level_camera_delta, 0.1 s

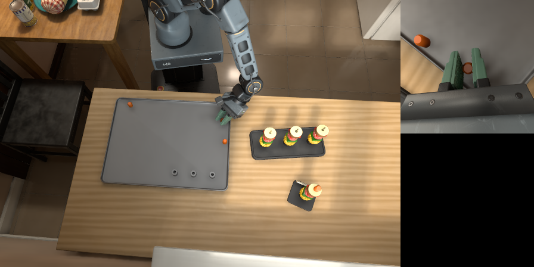R 49 995 430, -53 71 -47, -65 1 76, 17. Camera 1865, -3 94 35, 100 4 0

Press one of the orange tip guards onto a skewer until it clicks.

R500500500500500500483
